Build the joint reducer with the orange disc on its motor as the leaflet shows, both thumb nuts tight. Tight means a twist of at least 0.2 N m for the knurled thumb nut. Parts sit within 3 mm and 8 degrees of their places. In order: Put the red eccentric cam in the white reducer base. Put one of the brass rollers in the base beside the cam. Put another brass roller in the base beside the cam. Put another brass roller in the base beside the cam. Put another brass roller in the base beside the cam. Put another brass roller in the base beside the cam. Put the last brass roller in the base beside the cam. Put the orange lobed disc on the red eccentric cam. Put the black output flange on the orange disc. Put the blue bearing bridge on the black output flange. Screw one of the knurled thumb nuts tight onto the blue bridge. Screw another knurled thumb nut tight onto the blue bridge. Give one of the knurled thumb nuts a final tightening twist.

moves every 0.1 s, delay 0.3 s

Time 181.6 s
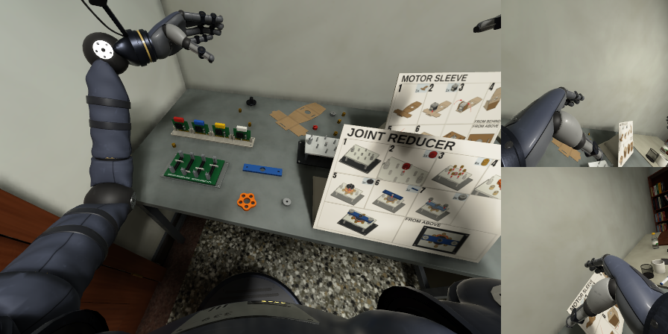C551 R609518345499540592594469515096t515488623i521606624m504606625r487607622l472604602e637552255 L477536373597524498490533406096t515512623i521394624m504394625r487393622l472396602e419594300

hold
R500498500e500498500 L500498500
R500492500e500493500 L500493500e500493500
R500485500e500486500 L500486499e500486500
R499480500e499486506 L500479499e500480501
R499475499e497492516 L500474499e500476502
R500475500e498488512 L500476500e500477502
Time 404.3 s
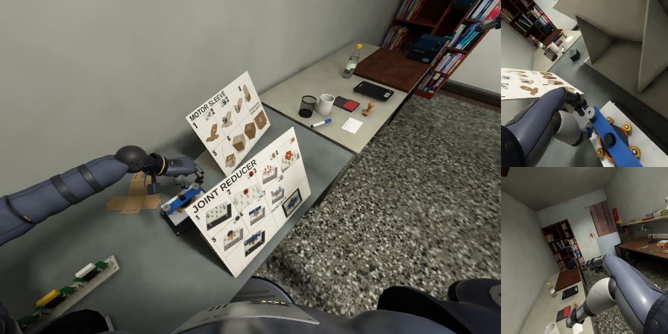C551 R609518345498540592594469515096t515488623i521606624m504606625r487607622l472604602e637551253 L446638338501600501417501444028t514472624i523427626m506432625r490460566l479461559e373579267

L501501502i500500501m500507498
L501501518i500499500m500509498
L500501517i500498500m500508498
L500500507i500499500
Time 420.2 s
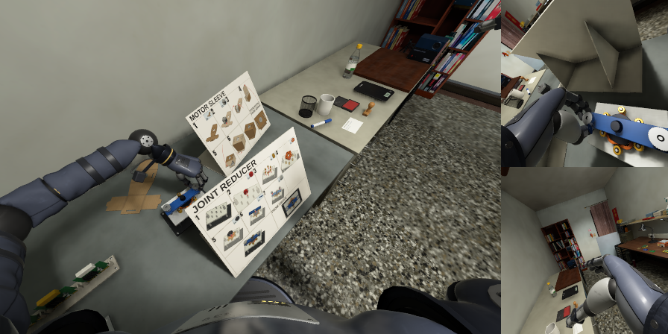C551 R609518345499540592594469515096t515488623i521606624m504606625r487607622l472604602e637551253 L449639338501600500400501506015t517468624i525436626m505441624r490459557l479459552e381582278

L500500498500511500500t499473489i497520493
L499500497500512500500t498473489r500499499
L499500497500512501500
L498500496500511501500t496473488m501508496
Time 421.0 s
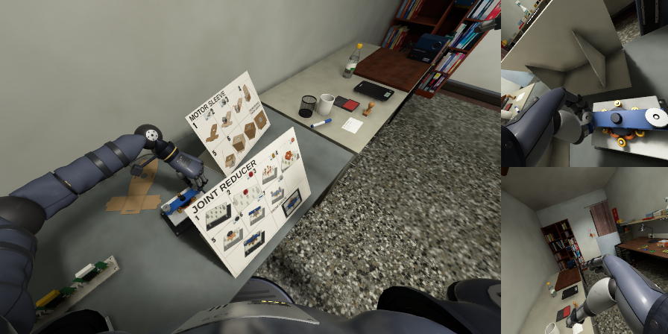C551 R609518345499540591594469515096t515488623i521606624m504606625r487607622l472604602e637551253 L448639338500600501405500530014t519468624i525435626m505442624r490457556l478458551e385583283

hold
L497500494499505501500t503477491
L496500493499510501500t510480493i495524491m500508497
L495500493499512501500t511481494e503496506
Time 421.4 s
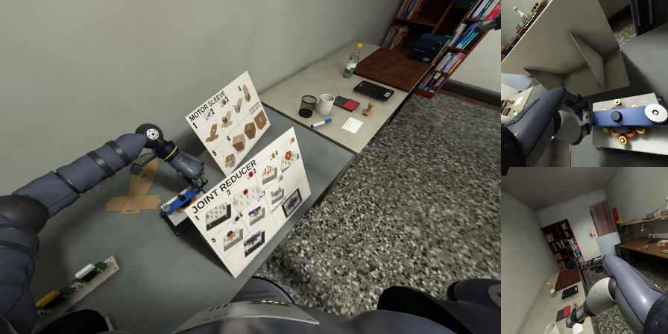C551 R609518345499540591594469515096t515488623i521606624m504606625r487607622l472604602e637551253 L449639338501600501405501531009t508463621i525435626m505443624r490457556l478458551e385583283

Re500501501 L494500492499513501500t511480493i496519494m500509496
L493500492499513501500t510482493i497518494m500507496
L492501492499511501500t509485495i498516495m500505497
L492501491499507501500t508488497i498515496m500503498
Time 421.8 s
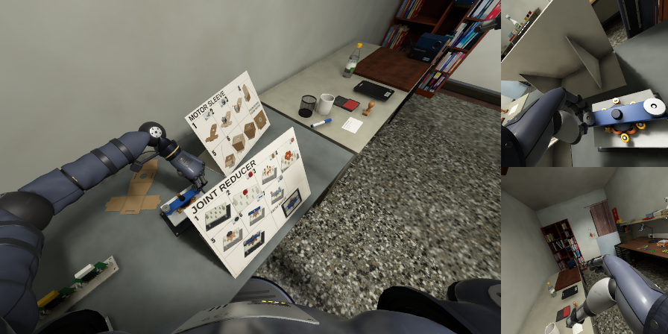C551 R609518345498541591594469515096t515488623i521606624m504606625r487607622l472604602e637551253 L449638338501600501409501542007t507463622i524436626m505446624r490457556l478458551e387582285

Lt507490498i498514496m501502499
Lt507492498m501501499
L492501492499501501500t507493498i499513496
Lt505494499i500509498m500502499
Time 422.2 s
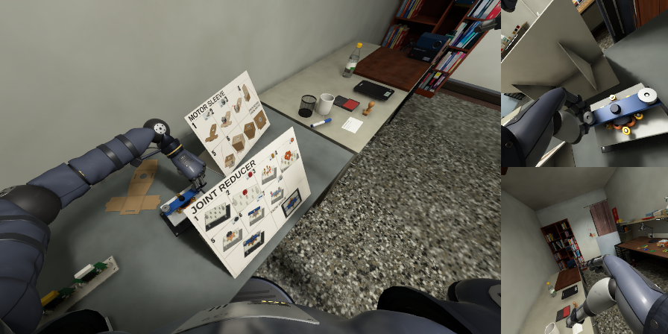C551 R609519345498541591594469515096t515488623i521606624m504606625r487607622l472604602e636551252 L449638338501600501416500554009t509464622i524435627m505446624r490457556l478458551e389582287

L495502494t502498500i500503500m500501500
L498502495t500501500i499499500m500499500
L498501496t500501500i499497500m500498500
Lt501502500i499496500m500497500
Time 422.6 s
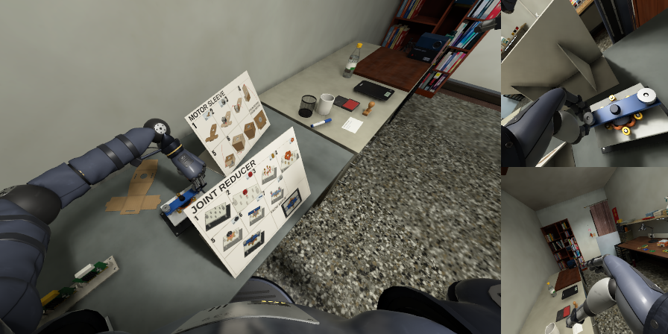C551 R609519345498540591594469515096t515488623i521606624m504606625r487607622l472604602e636551253 L449638338501600501416500555012t508466623i524435627m505444625r490457556l478458551e389582288

R500499499 Lt502503500i500495500m500496500
L499501498t505510501i500494499m501487500r500502504l500502504
R500499498 Lt507511501i500497499m501486500r500501503l500501503
Lt507509501i500499499m501489500r500502507l501502506
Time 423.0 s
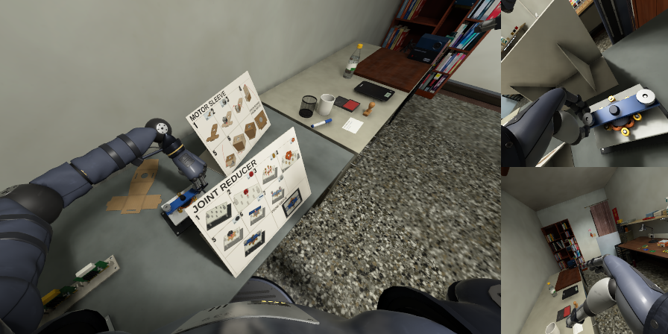C551 R609518345499540591594469515096t515488623i521606624m504606625r487607622l472604602e637551253 L449638338501600500417500555018t507469623i523432627m505440625r490457556l478458551e390582289

Lt504502500m501498500r500501504
Lt501498500l500500503
L500500500500499500500t500496500i501502499m500504500r500500504l500500503
L500500500500493500500t500495500i500504500m500501500
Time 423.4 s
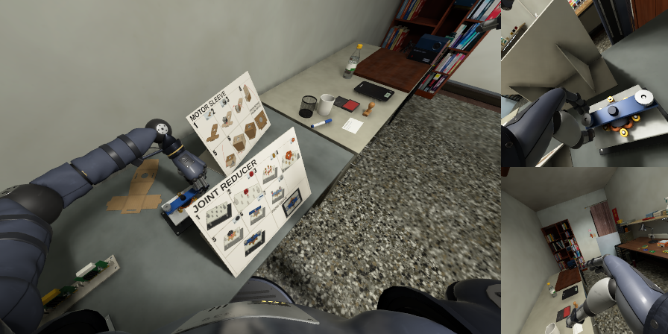C551 R609518345499540592594469515096t515488623i521606624m504606625r487607622l472604602e637549251 L449639338500600500417500555037t514480624i523428626m506426625r490459561l478460555e390582289

L499500499500485500500t501487498i500508499m500504499r500500501l501500500
R499500500 L499499499500482500500t500496500i500502500m500502500r500500501l501500501
L498499500500482500500t500502500i500498500m500501500
R500500501 L499500499500482500500t500505501
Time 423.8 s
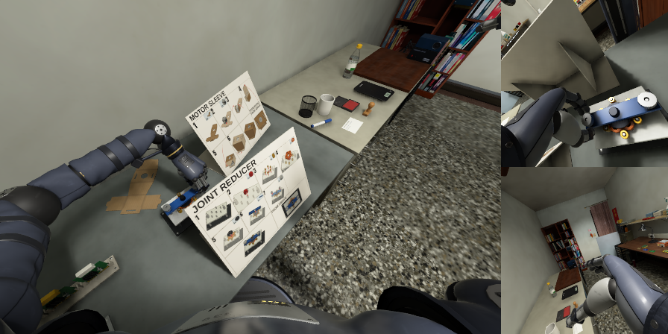C551 R609518345499540592594469515096t515488623i521606624m504606625r487607622l472604602e637548251 L449639338500600500413500549030t515475624i524431625m506429625r490460565l478460559e389582288

L500500499501482500500i500498500
L500500500500482499500t500502500
L499500500500482499500e489496488
L499500499500482500500
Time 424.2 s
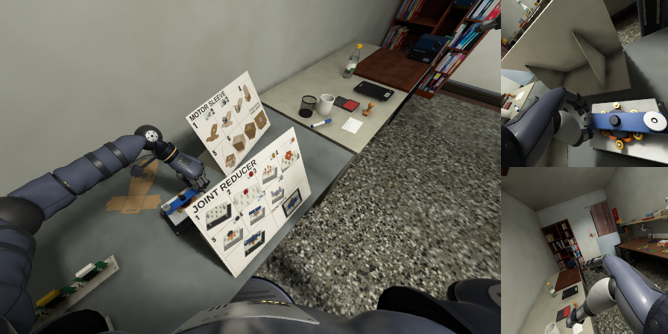C551 R609518345498540591594469515096t515488623i521606624m504606625r487607622l472604602e637551253 L449639337500600500403500522029t515475624i524431625m506431625r490460566l479460560e384583282

L499499499500483500500
L500500500500490500500t500499500
L500500500
hold
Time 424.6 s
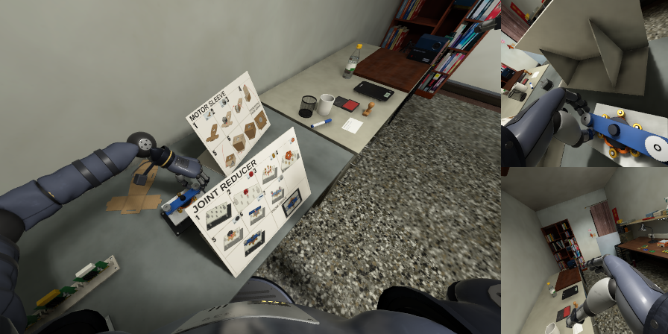C551 R609518345499540592594469515096t515488623i521606624m504606625r487607622l472604602e637551253 L449639337500600500400500495030t515476624i524431625m506431625r490460566l479460560e380581277

hold
Lt500496500i500504500m500503500
Lt500489500i500511500m500511500
Lt501492498i500504499m500503499l500500499
Lt502480493i499509497m499508496r500500497l500500498
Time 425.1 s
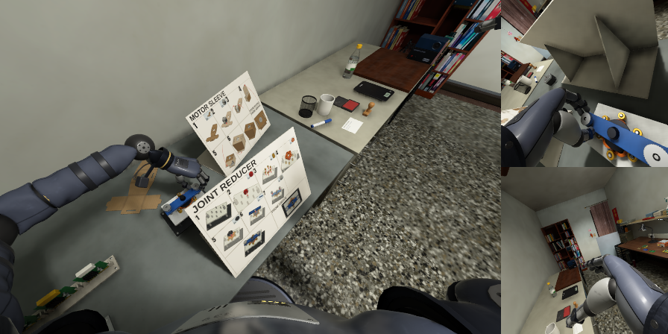C551 R609518345499540592594469515096t515488623i521606624m504606625r487607622l472604602e637551253 L449639337500600500401500489029t515475624i524431625m506431625r490460566l479460560e378581275

Lt504469486i497513494m499513493l500500497
Lt504467485i497516494m499516493r500500497
Lt504468485i497517494m500517493r500500497l501500498
Lr500500497l501499498
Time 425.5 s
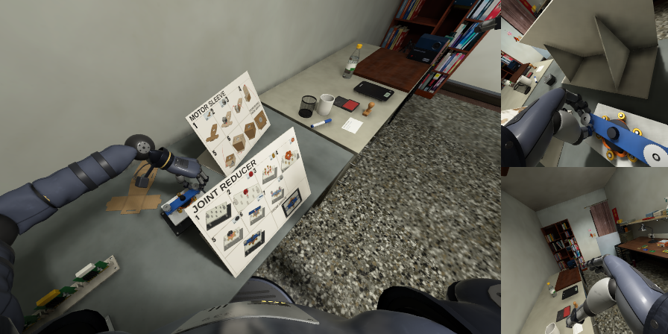C551 R609518345499540592594469515096t515488623i521606624m504606625r487607622l472604602e637551253 L448639337500600500401500489018t515469623i524436625m506435624r490460564l479460558e378581275

R500500500 Lt503471488i498516495m500516494l501499498
Lt501478492i499512497m499512496r500500497l500500498
Ll500500498
L500500498500504500500i498511496m499512495r500499497l500500498
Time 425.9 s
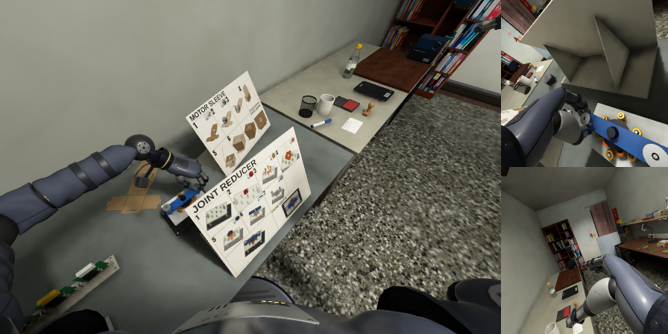C551 R609518345499540592594469515096t515488623i521606624m504606625r487607622l472604602e637551253 L448639337500600500401500489017t516468623i523436625m507435624r490460561l479460555e378581275

L500500496500509500500l500499498
L500500495500511500500
L499500494500512500500t502473489i498512496m500514494r499499499l500499498
L499500494500512500500t503470487i498514495m500516493
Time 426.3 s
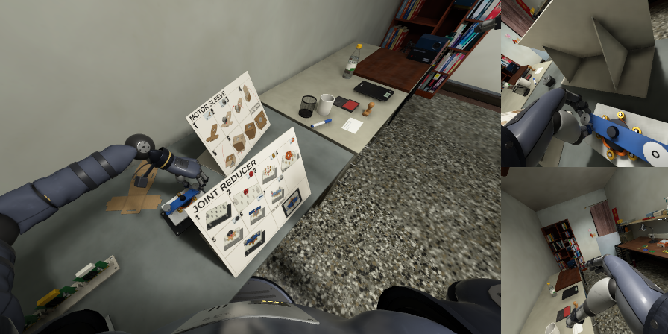C551 R609518345499540592594469515096t515488623i521606624m504606625r487607622l472604602e637551253 L448639337500600500400500496017t515468624i524437625m506435625r490459558l479459553e379581275

L499500494499512500500t503468485i497516494m500517492r500499499
L498500493499513501500r500499499
L498500493499512501500
Lm500518492r500499499
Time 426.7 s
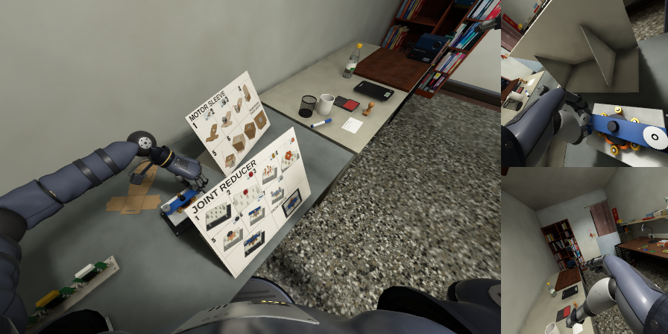C551 R609518345499540591594469515096t515488623i521606624m504606625r487607622l472604602e637551253 L448639336501600501401500510016t516468623i524437625m506435625r490458557l478459551e380582277

L498499496499503500500i499511496
Lt500472487m498523490
Lt501478489i499509497m498518492
L499501502500500500500t500481490m499518492
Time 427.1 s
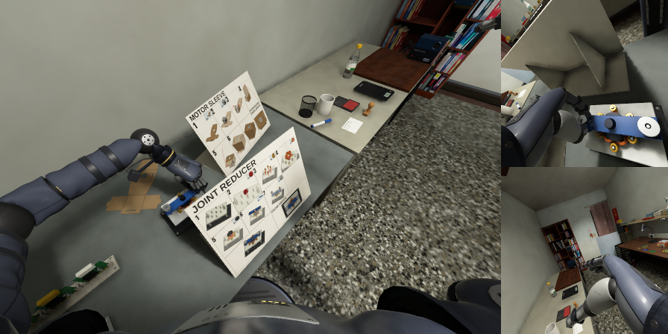C551 R609518345499540592594469515096t515488623i521606624m504606625r487607622l472604602e637551254 L448639335500600500403500523003t519459621i522448621m507434625r490457556l478458551e382582280

Li497514495
Lt501484491i497515495m498517493
Lt501483491i497516494m497516493
L497500503t501484491i498516494
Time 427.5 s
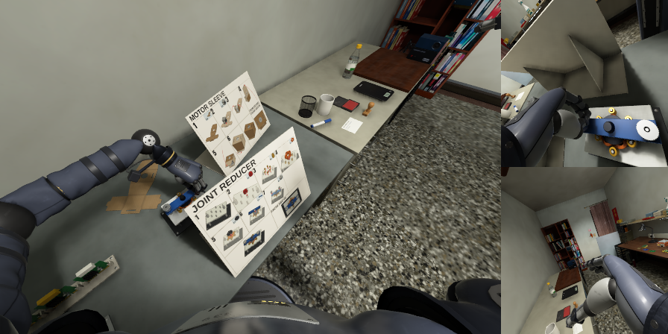C551 R609518345499540592594469515096t515488623i521606624m504606625r487607622l472604602e637551254 L448639334501600499403501525000t518449618i523442624m508441624r490457556l478458551e381583280

Lt501491495i499511495m500511494r500500502l500500501
Lt499510503i501500499m501500499r500502506l501501503
Lt498526506i501489501m501490501r500504507l501502507
Lt497529506i501488501m501488501r500502507l500502505
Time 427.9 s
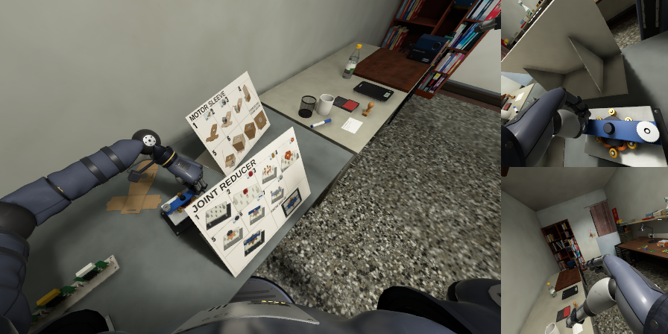C551 R609518345499540592594469515096t515488623i521606624m504606625r487607622l472604602e637551254 L449639334501600499403501525000t517448618i522442624m505442624r490457556l478458551e382583280

Lt496529505m500489501l500501503
Lt496521502m500495500r500499503l500500502
Lt499507501i500499500m500499500r500500502
Lt500498500m500501500l500500502
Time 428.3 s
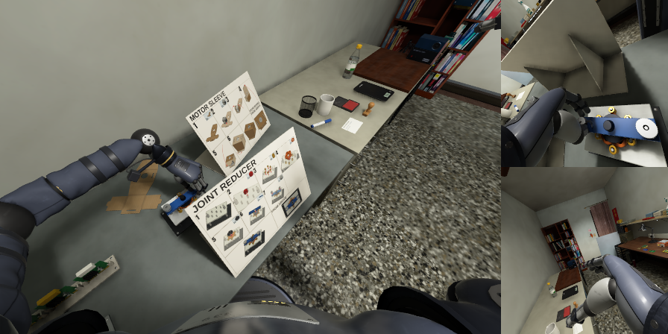C551 R609518345499540592594469515096t515488623i521606624m504606625r487607622l472604602e637551254 L448639334500600500403500524022t516470623i524432625m506432625r490460563l479461557e382582280

L501499502500498500500t501494500
L501499506501496500500l500500501
L501500507501492500500
L502500505500488500500
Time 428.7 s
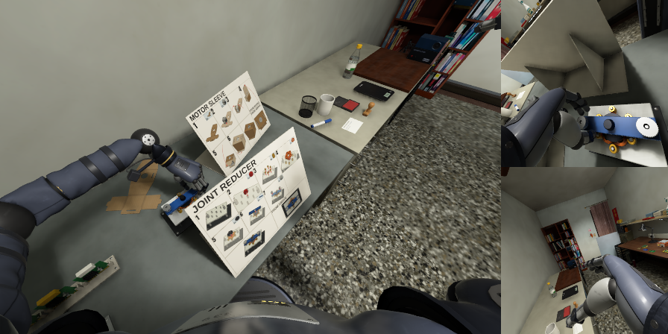C551 R609518345499540592594469515096t515488623i521606624m504606625r487607622l472604602e637551254 L448639335500600499403501524035t514479624i524430625m506430625r490460566l478461558e382582280

L502500502500485500500
L500500501500483500500
L500500500500482500500
L500500501500482500500
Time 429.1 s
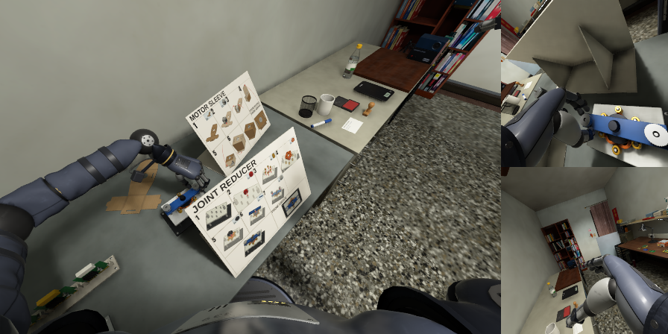C551 R609518345499540592594469515096t515488623i521606624m504606625r487607622l472604602e637551253 L449639337500600500400500509031t515476624i524430625m506430625r490460566l478461559e381583279

L501500501500482500500
L500500500500482500500
L501500500500488500500
L500500500
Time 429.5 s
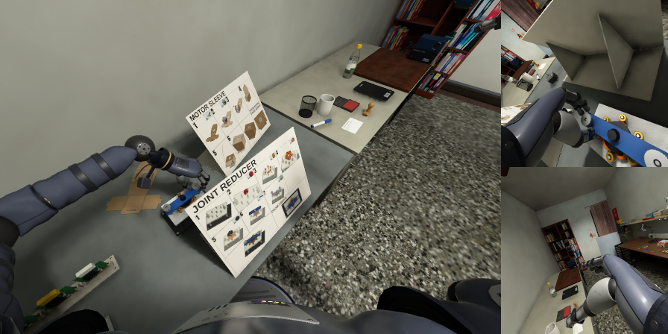C551 R609518345499540592594469515096t515488623i521606624m504606625r487607622l472604602e637551254 L449639338500600500402500482031t515476624i524430625m506430625r490460566l478461559e378582274

hold
hold
hold
hold
hold
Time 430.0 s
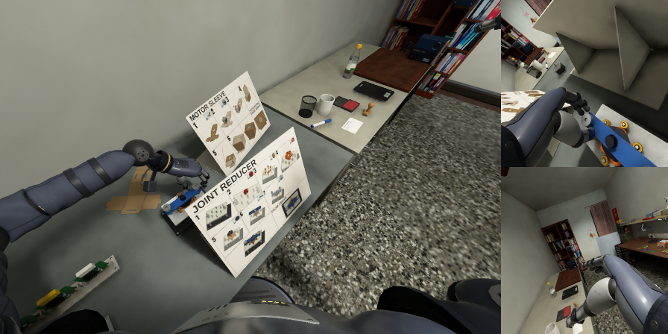C551 R609518345499540592594469515096t515488623i521606624m504606625r487607622l472604602e637551253 L449639338500600500405500468031t515476624i524430625m506430625r490460566l478461559e376582272

L500500499
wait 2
Lt500498500i500502500m500502500
Lt500490500i500511500m500511500
Lt500489500i500512500m500512500
Lt500489500i500511500m500510500
L500500500t501490497i499502498m500503497r500500499
Lt502476491i497508496m499509494r500500497l501500498
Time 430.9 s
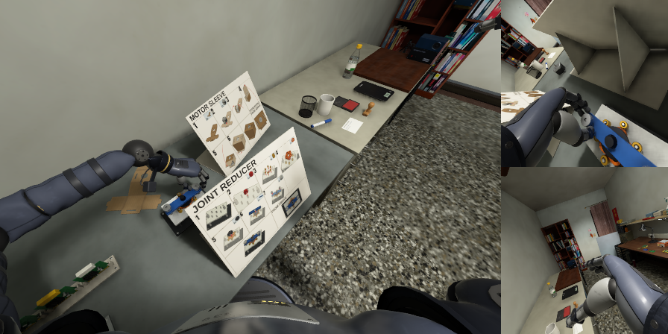C551 R609518345499540592594469515096t515488623i521606624m504606625r487607622l472604602e637551254 L449639337500600500405500468022t515472624i524435626m506435626r490460566l478461559e376582272

Lt504464482i496514492m499515490
L500500500501504500500i497516494m499516492r500500497l501500497
L500499500501509500500t504465484i498519493m499519492r500500497
L500499500500511500500r500500497l500500498
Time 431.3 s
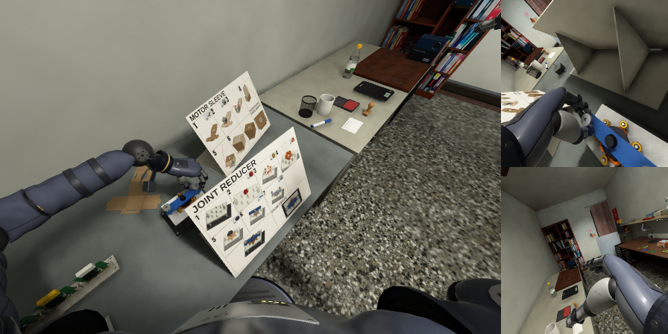C551 R609518345499540592594469515096t515488623i521606624m504606625r487607622l472604602e637551254 L449639337500600500405500468018t515470624i524437625m506437625r490460564l479461558e376582271

L500499499500511500500i497520493r500500497l500500498
L498499499500511500500t502465484i496518494m500517492r500500497l500499498
L498499499500512500500e503497507
L497499498500512500500t500467484i496519493m501518491r500499498l500499498
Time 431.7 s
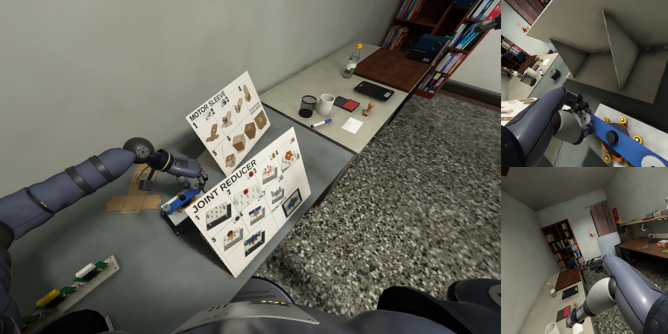C551 R609518345499540591594469515096t515488623i521606624m504606625r487607622l472604602e637551253 L449639337500600500402500481015t517469624i525439625m505438625r491460561l479461555e377582273

L496500497500511500500
L495500497499511501500
L493500496499512501500t497468485i496520492r499499499l500499498
L491500496500512501500
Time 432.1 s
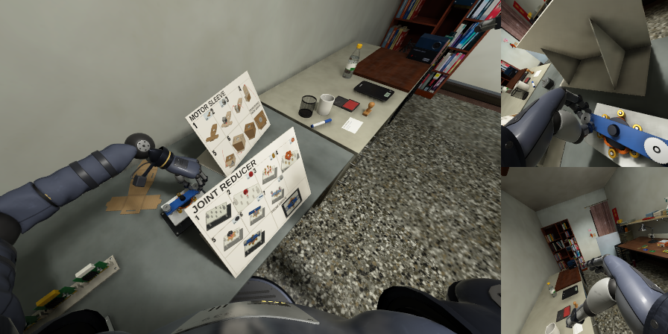C551 R609518345499540591594469515096t515488623i521606624m504606625r487607622l472604602e637551253 L448638337501600501400501498015t519467624i525437626m504437625r491460558l479459553e378581275

R497498499 L490500496500511501500t496470486m500521490
L491500497499508501500t496472486m500521490r500499499
hold
Lt496475488m503524489r500498499
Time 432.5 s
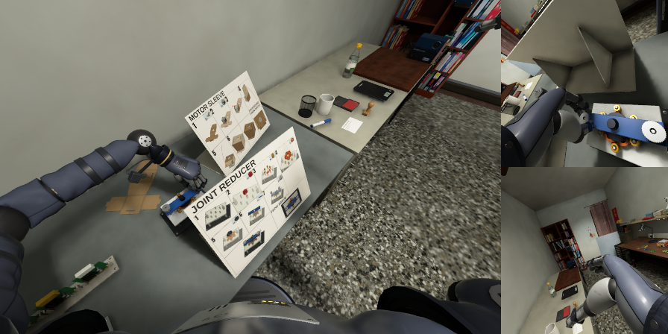C551 R609518345499540591594469515096t515488623i521606624m504606625r487607622l472604602e636551253 L447638337501600501401501515013t519464623i526438625m505433626r490459557l478458551e380582278

hold
L494500499t497480491i496515494m503523490
R498499499 L496500500t498491497i498505498m499511497r500501500
R499500499 L501501504t502501500i502492503m495502500
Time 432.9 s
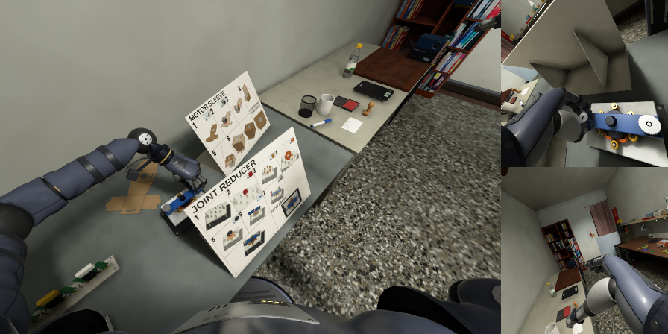C551 R609518345499540591594469515096t515488623i521606624m504606625r487607622l472604602e636553255 L447638336501600500402501520011t518462622i526440625m504431626r490457556l478458551e381582279

L504501505t502502500i502490503m497500500
L505501505t501503500i502490502m498498500
L504501504t500503499i501493500m498497499
L503501503t497511500i500489500m500490499r500501504l500501503
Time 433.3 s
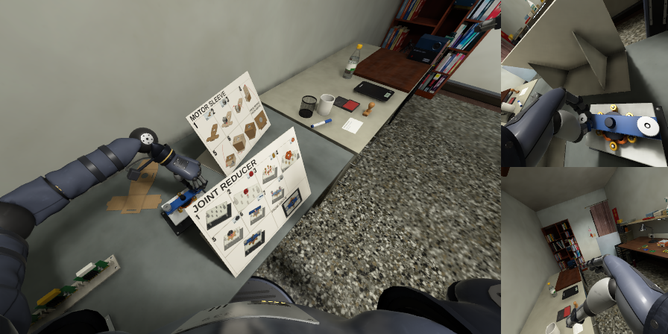C551 R609518345499540592594469515096t515488623i521606624m504606625r487607622l472604602e637551254 L448638336501600499402501520012t517464623i525443624m504430627r490458556l478458551e382582280

L503500502501494500500t495513501i499491500m502495499r500501503
L502499501501487500500t494514501i498494500m504500499r500501507l501502506
L501500500500483500500t497507501
L501500500500483500500t499501501l500500503
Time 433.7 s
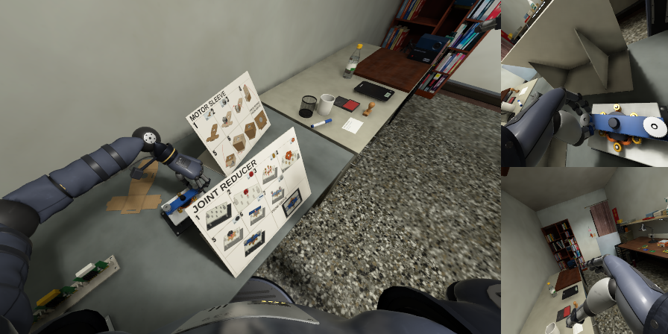C551 R609518345499540592594469515096t515488623i521606624m504606625r487607622l472604602e637551253 L449639337500600500402500519029t518472623i526431625m502425626r490459558l478459552e383583280

L502500501500483500500r500500502l500500502
L501500501500483500500r500500502l500500502
L501500500500483500500r500500502e492495492
Re500501502 L501500500500483500500
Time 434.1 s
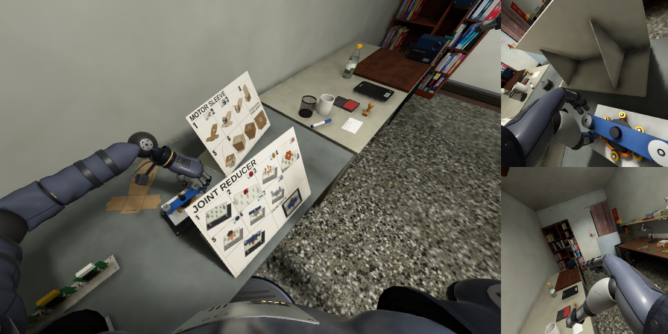C551 R609518345499540592594469515096t515488623i521606624m504606625r487607622l472604602e637551253 L450638338500600500400500494039t515481624i524428625m506427625r490459563l478460557e380583277

L501500501500489499500l500500501
L501500500
hold
hold
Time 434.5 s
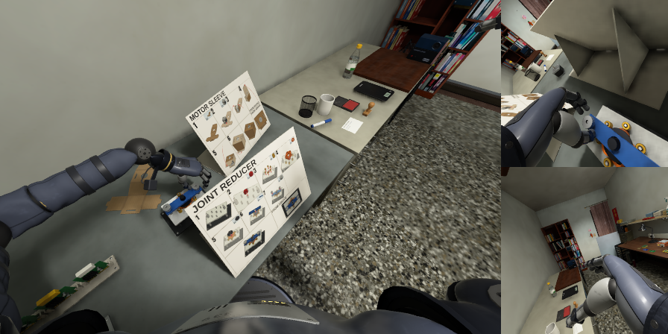C551 R609518345499540592594469515096t515488623i521606624m504606625r487607622l472604602e637551253 L450638338500600500405500469038t515480625i524428625m506427625r490459565l479461559e377581273

Lt500496499i500501500m501502500
Lt500493499i500504500m501505500
hold
Lt501500500i500504500m500505500
Lt500501500i500504500m500505500
Li500504500m500505500
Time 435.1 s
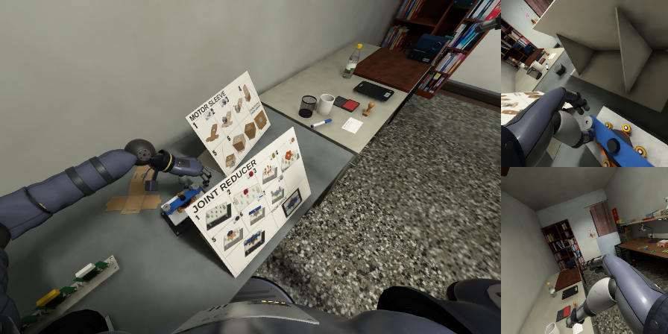C551 R609518345499540592594469515096t515488623i521606624m504606625r487607622l472604602e637551253 L450638338501600500405501468035t515478624i524429625m506428625r490459566l478461560e377581273

Li500504500m500505500
Li500504500m500505500
Li500504500m500505500
Li500504500m500505500
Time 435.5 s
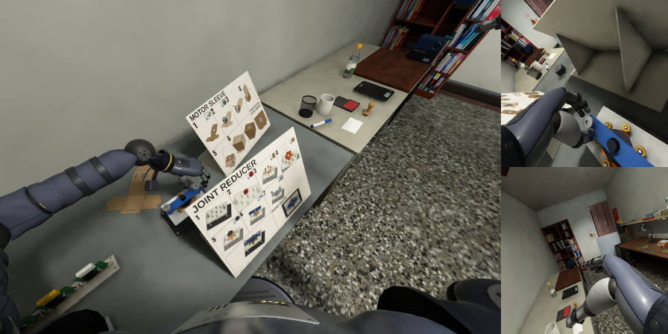C551 R609518345499540592594469515096t515488623i521606624m504606625r487607622l472604602e637551253 L450638338501600500405501468029t515479624i524434625m507435625r490459566l478461560e377581273

Li500504500m500505500
Li500504500m500505500
Li500504500m500503500
Li500504500m500500499
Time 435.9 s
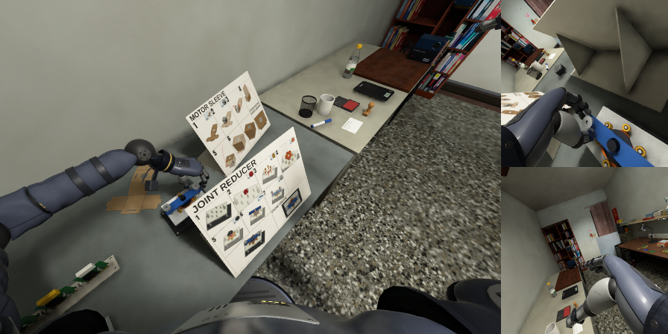C551 R609518345499540592594469515096t515488623i521606624m504606625r487607622l472604602e637551253 L451638338501600500405501468024t515479624i524439625m507441625r490459566l478461560e377581273

Li500505500
Lt501493500i499501500m499503499
Lt502479495i498507497m499510496r500500498l501500498
Lt503469491i497512494m499515493r500500497
